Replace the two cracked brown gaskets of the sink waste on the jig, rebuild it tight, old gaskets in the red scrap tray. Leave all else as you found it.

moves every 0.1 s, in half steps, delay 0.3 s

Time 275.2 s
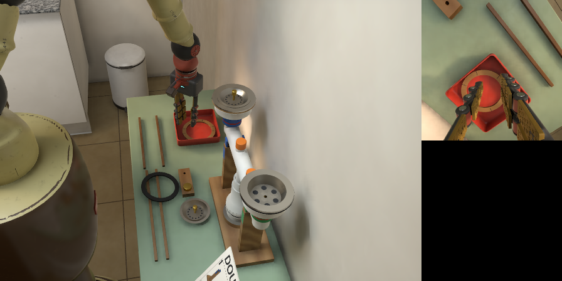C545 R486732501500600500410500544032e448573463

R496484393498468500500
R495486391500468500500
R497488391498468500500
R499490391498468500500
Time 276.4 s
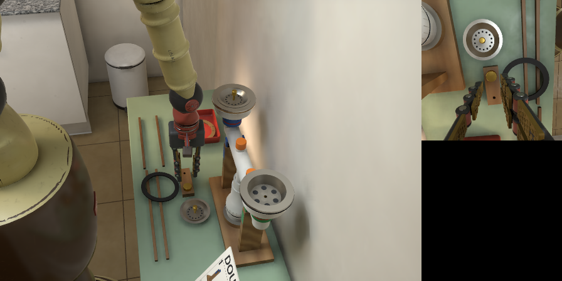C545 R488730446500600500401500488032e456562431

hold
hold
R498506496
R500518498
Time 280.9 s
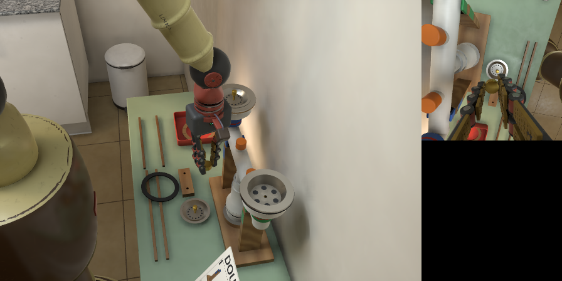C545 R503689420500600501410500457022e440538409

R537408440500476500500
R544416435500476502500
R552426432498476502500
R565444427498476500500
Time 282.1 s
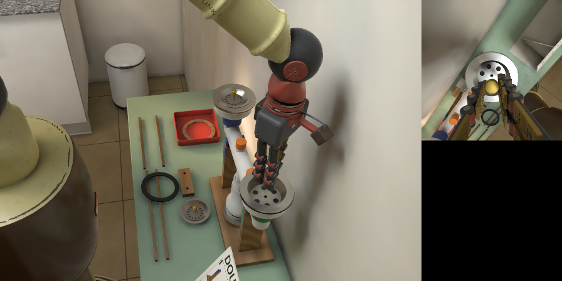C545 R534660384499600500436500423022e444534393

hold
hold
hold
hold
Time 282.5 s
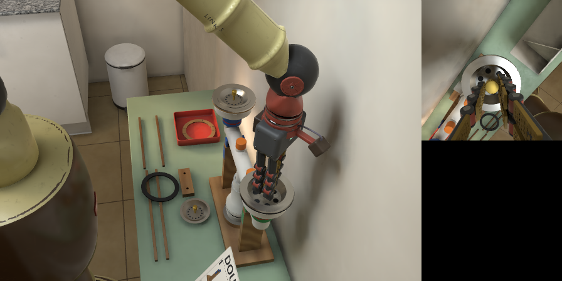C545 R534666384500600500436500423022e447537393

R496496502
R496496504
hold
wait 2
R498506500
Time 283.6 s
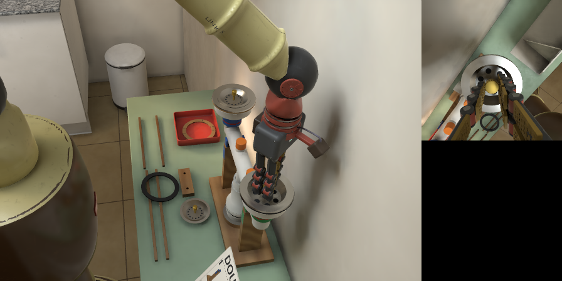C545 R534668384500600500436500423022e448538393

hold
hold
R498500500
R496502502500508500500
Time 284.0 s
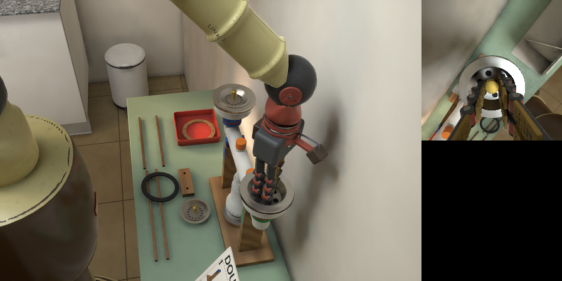C545 R534671384500600500436500423022e449539393

R496502502500546500500
R496500502500588500500
R496500502500610500500
R496500502500616500500
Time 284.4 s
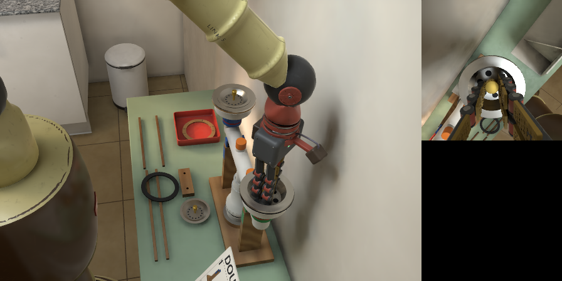C545 R534671384500600500436500423022e449539393

R496500502498616500500
R496500502498616500500
R496500502498616500500
R496500502500618500500
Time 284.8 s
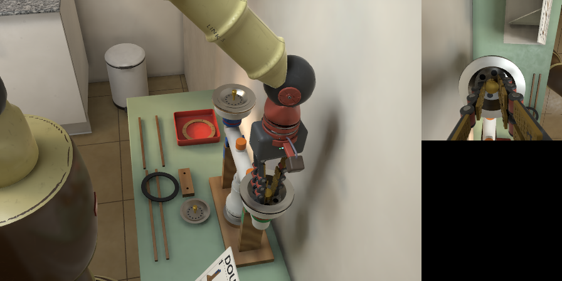C545 R534671384500600500401500483022e449539393

R496500502500616500500
R496500502500616500500
R498500502498616500500
R498500502498618500500
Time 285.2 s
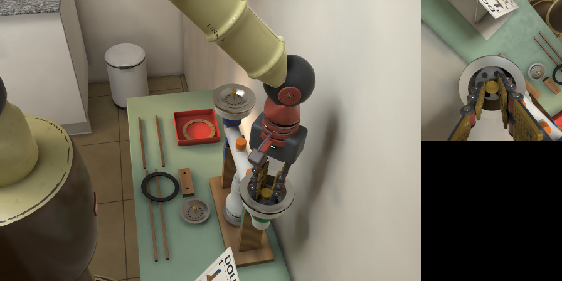C545 R534671384500600500420500560022e449539393

R498500502498616500500
R498500502498616500500
R498500502498616500500
R498500502498618500500
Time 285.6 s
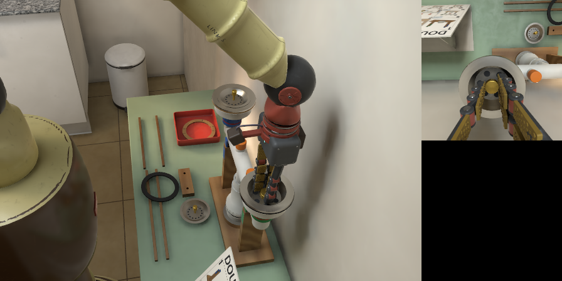C545 R533671384500600500489500599022e449539393

R498500500498616500500
R498500500498616500500
R498500500498616500500
R498500500498616500500
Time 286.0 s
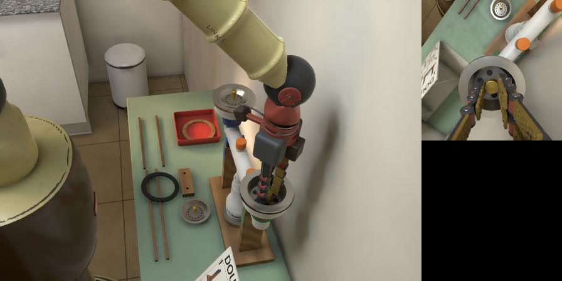C545 R533671384500600500557500582022e449539393

R498500500498616500500
R498498500498610500500
R498498500500572500500
R496496500500530500500
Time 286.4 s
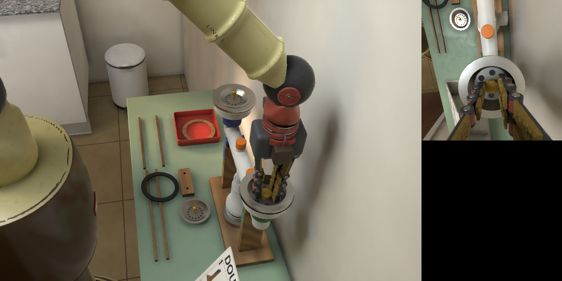C545 R533671384500600500600500504022e449539393

hold
hold
hold
hold
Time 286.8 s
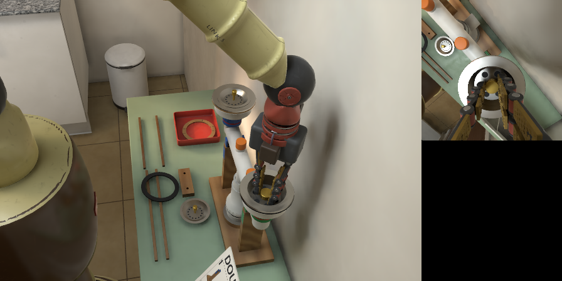C545 R533671384500600500589500454022e449539393

hold
hold
hold
R496496498500500500510
R496496498500500500509
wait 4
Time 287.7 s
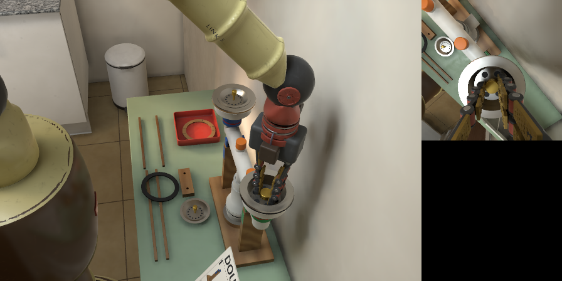C545 R533671384500600500589500454022e449539393

hold
hold
R498496502500476500500
R498496502500432500500
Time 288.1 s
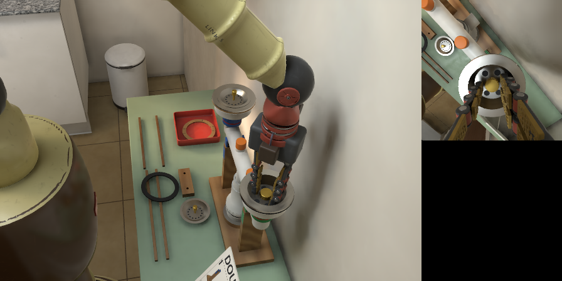C545 R533671384500600500589500454031e449539393

R496496502500398500500
R496498500500386500500
R496496500502384500500
R498496500502384500500
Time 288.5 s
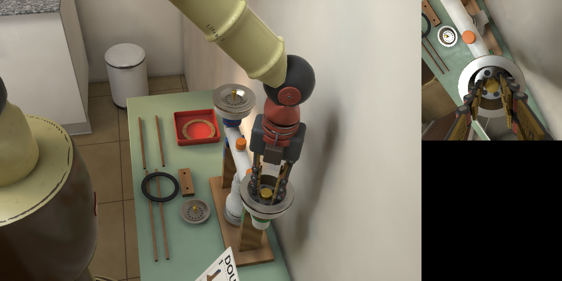C545 R533671384500600500598500482031e449539393

R498496500500386500500
R498498500500386500500
R498498502500386500500
R498496500500384500500
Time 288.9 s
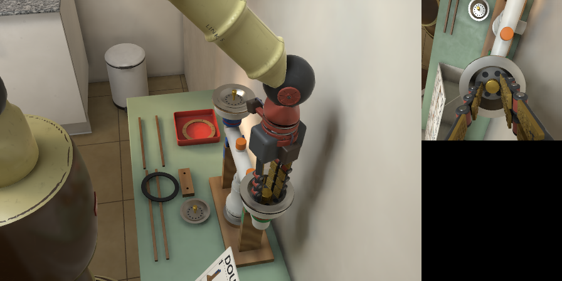C545 R533671384500600500586500552031e449539393

R496496500500384500500
R496496500502386500500
R498498500502386500500
R498498500500384500500
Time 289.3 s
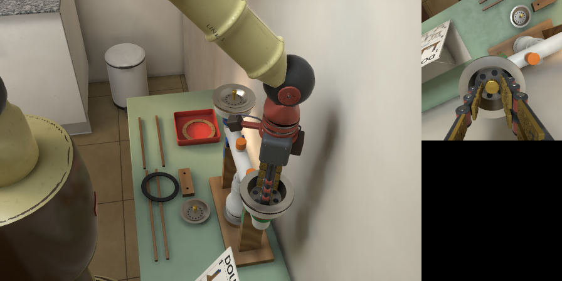C545 R533671384500600500511500599031e449539393

R498498500500384500500
R498496502500386500500
R498496502500386500500
R496496502502384500500
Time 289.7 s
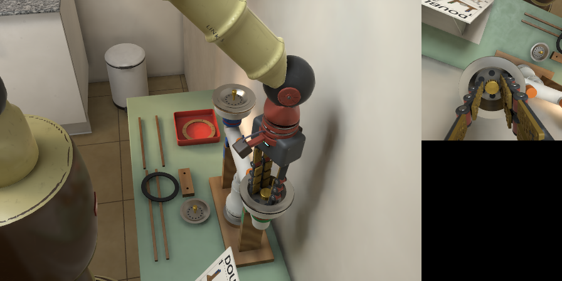C545 R533671384500600500435500576031e449539393

R496496500502384500500
R498496500502386500500
R498496500500386498500
R498498500500386498500
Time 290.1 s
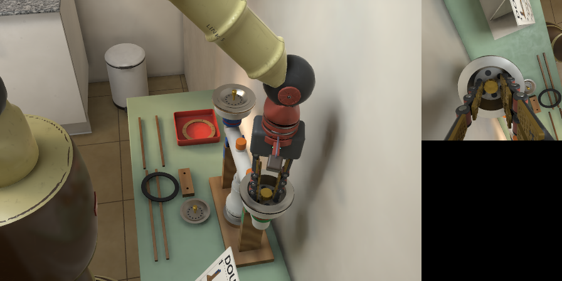C545 R533671384500600500400500504031e449539393

R496498502500410500500
R496496502500452500500
R498496500
hold
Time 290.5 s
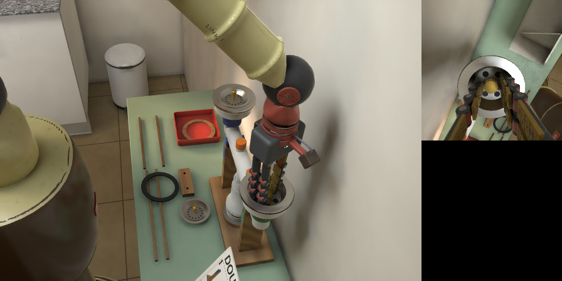C545 R533671384500600500427500431031e448539393

R498498500500502500483
hold
R498496502500500500500
hold
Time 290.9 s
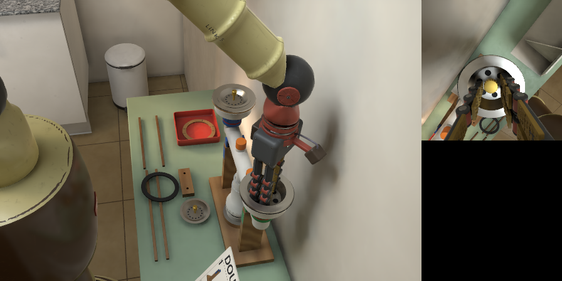C545 R533671384500600500436500423031e449539393

hold
hold
hold
hold
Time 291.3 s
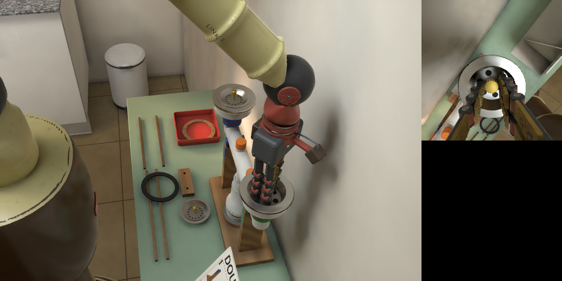C545 R534671384500600500436500423024e449539393

hold
hold
R496496500500524500500
R496496500500568500500
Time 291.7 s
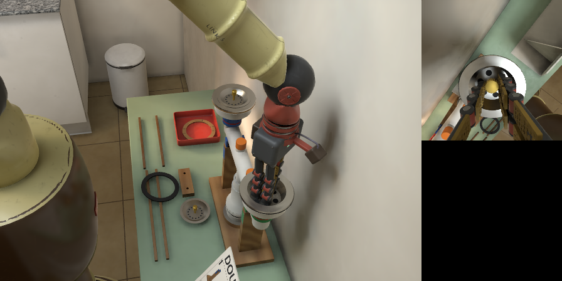C545 R533671384500600500436500423022e449539393

R496496500500602500500
R496496500500614500500
R496496500498616500500
R496496500498616500500
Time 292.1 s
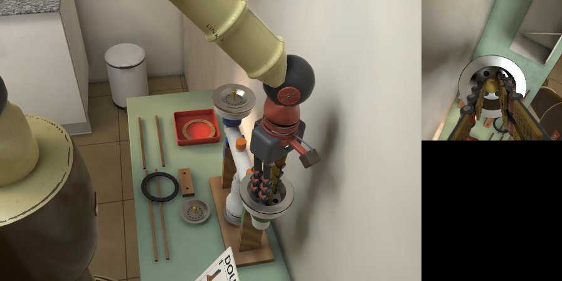C545 R534671384500600500416500445022e448539393

R496496500500616500500
R494496499500616500500
R494496499500616500500
R494496499500616500500
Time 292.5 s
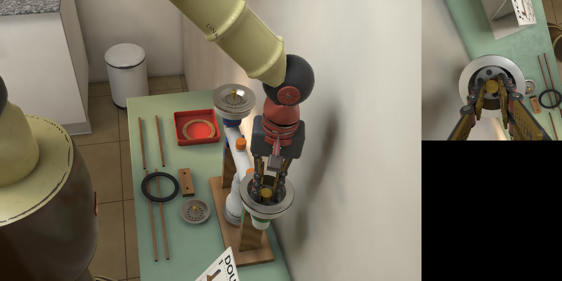C545 R534671384501600500401501514022e448539393

R494496499500616500500
R496496500500616502500
R496496500500616502500
R496496500498616502500
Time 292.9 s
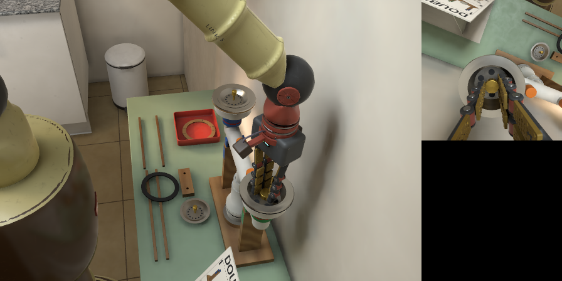C545 R534671384501600500451500587022e448539393

R494496499498616500500
R496496500498616500500
R496496500500616500500
R496496500500616500500
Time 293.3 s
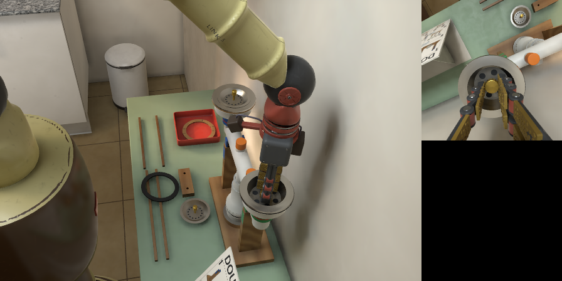C545 R534671384500600500530500596022e449539393

R496496500498616500500
R496496500498616502500
R496496500500616500500
R496496500500616500500
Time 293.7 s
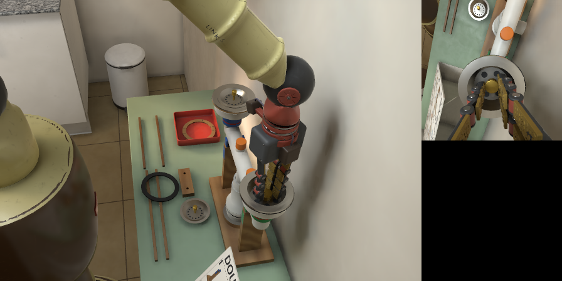C545 R533671384500600500590500544022e448539393

R496496500500592500500
R496496500500548502500
hold
hold
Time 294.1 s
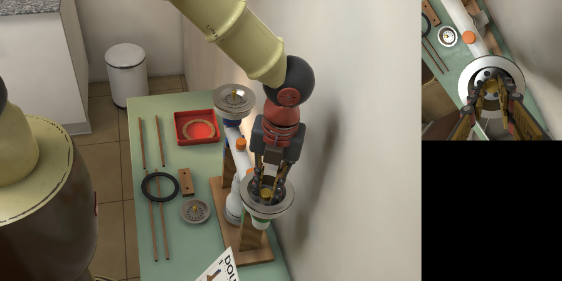C545 R533671384500600500594500465022e448539393

hold
R496496500500500500510
R496496500498500500509
hold
hold
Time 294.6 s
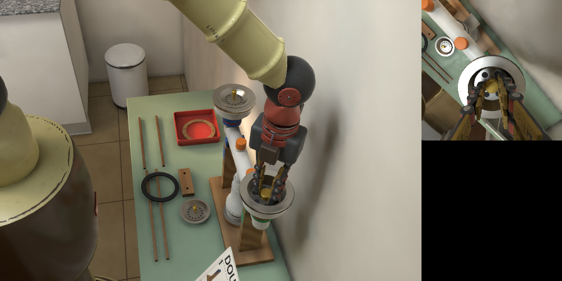C545 R533671384500600501589500454022e449539393

hold
hold
R500496500500474500500
R498496500502432500500
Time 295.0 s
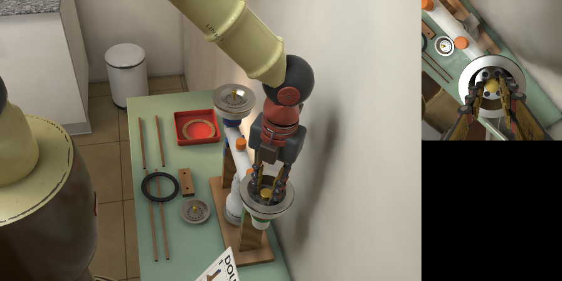C545 R533671384500600500589500453031e448539393

R498496502502398500500
R496498502500386500500
R498498500500386500500
R498496500500386500500
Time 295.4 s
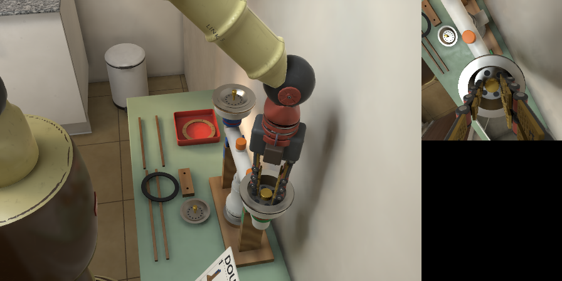C545 R533671384500600500596500473031e449539393

R498496500502384500500
R496496500502384500500
R496498500500386500500
R498496500500386500500
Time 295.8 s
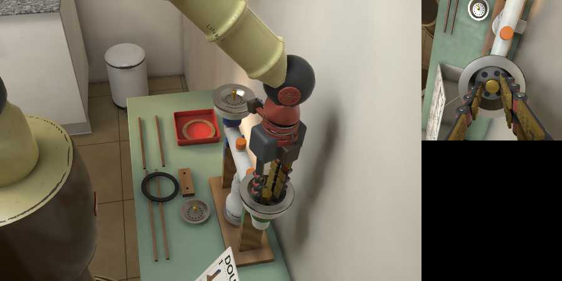C545 R533671384500600500580500560031e449539393

R498496502500384500500
R498496502500384500500
R498498502500386500500
R498498500502386500500
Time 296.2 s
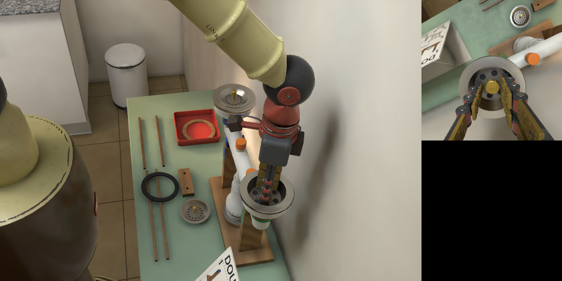C545 R533671384500600500521500598031e449539393

R498496500502384500500
R496496500500384500500
R496496500500386500500
R496498500500386500500
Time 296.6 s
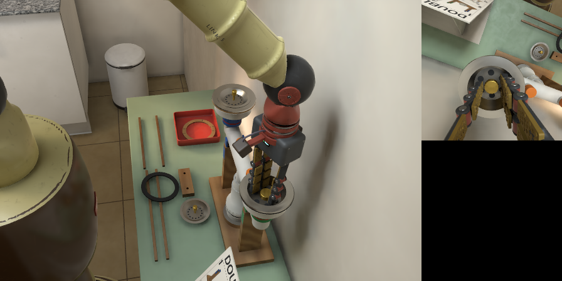C545 R533671384500600500443500582031e449539393

R498496500502386500500
R498496502502384500500
R498496500502384500500
R498498500500384498500
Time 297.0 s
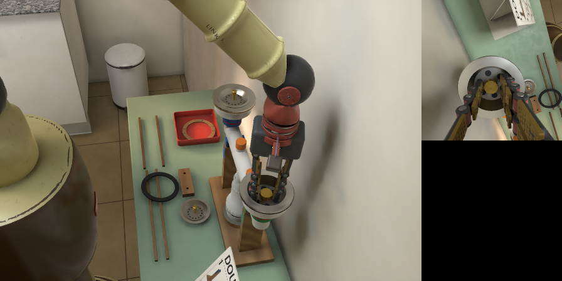C545 R533671384500600500400500505031e449539393

R498498500500410498500
R496496502500454500500
hold
hold
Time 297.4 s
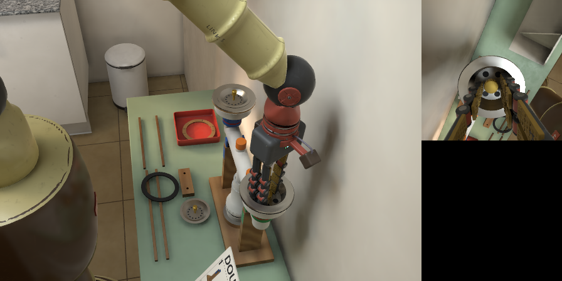C545 R533671384500600500428500431031e449539393

R498498500500500500483
hold
hold
hold
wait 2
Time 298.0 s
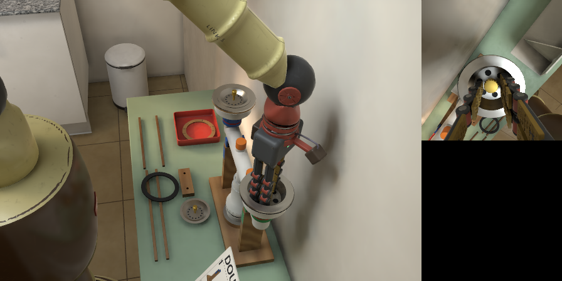C545 R533671384500600500436500423031e449539393

hold
hold
hold
hold
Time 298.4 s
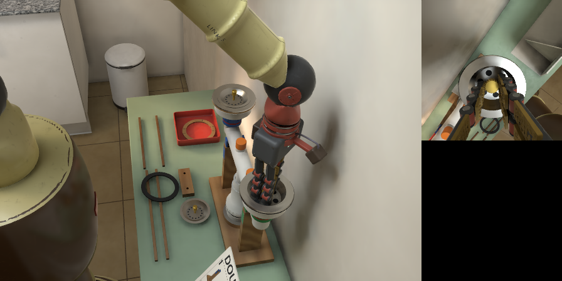C545 R534671384500600500436500423023e449539393

R496496500500524500500
R496496500500568500500
R496496500500602500500
R496496500498614500500
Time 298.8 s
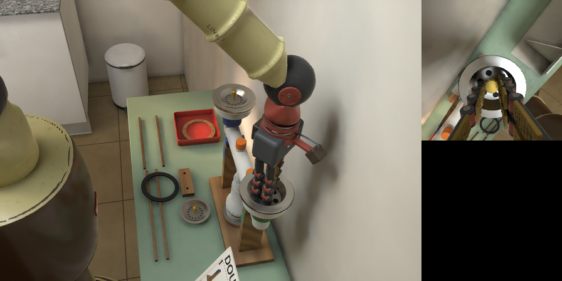C545 R534671384500600500436500423022e449539393

R496496500498616500500
R494496499498618500500
R494496499500618500500
R496496500500616500500
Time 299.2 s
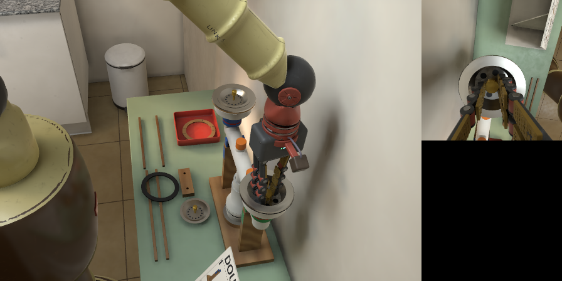C545 R534671384500600500404500473022e449539393

R496496500498616500500
R496496500498616500500
R496496500498616500500
R496496500500616500500
